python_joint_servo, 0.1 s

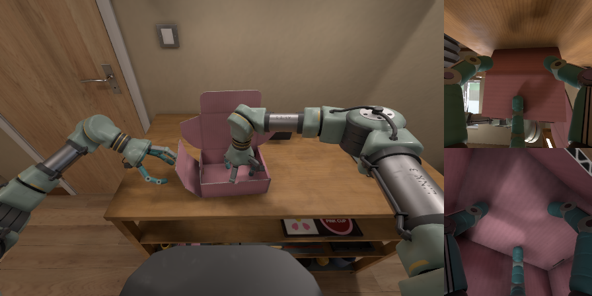R joints 91 20 -101 90 -117 93 124, 520 -62 18, 1 2 -100, -14 99 1, 88, tips 0 -52 147, 45 26 147, -45 26 147. L joints 55 48 -47 90 -96 95 29, 501 172 81, -6 -79 -62, 88 24 -40, 76, tips 0 46 147, 39 -23 147, -39 -23 147. Torso joints 294. Base. Head -1 42. Camera 107 1 526, 74 -1 -67, -1 -100 0
right.servo_j([1.583, 0.345, -1.764, 1.565, -2.049, 1.630, 2.164])
right.gripper.move(0.088)
right.move_thumb(0.000, -0.052, 0.147)
right.move_index(0.045, 0.026, 0.147)
right.move_middle(-0.045, 0.026, 0.147)
left.servo_j([0.952, 0.831, -0.821, 1.572, -1.680, 1.655, 0.515])
left.gripper.move(0.076)
left.move_thumb(0.000, 0.046, 0.147)
left.move_index(0.039, -0.023, 0.147)
left.move_middle(-0.039, -0.023, 0.147)
torso.move(0.294)
base.move(0.000, 0.000, 0.000)
head.move(-0.011, 0.733)

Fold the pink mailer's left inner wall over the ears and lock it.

right.servo_j([1.560, 0.351, -1.770, 1.581, -2.077, 1.600, 2.192])
right.gripper.move(0.096)
right.move_thumb(0.000, -0.055, 0.147)
right.move_index(0.050, 0.035, 0.147)
right.move_middle(-0.045, 0.025, 0.147)
left.servo_j([0.957, 0.737, -0.813, 1.572, -1.683, 1.614, 0.682])
left.move_thumb(0.000, 0.047, 0.147)
left.move_index(0.040, -0.023, 0.146)
head.move(-0.013, 0.731)
